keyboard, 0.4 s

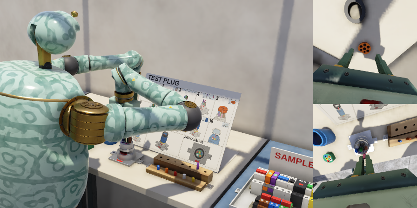R -104 621 1301, 1 100 0, 82 -1 -57, 6. L -95 672 1694, -1 100 1, 16 -1 99, 65. Base. Camera 748, 1 37 93, 100 -2 0

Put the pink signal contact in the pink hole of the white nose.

R> a1 f2 x3
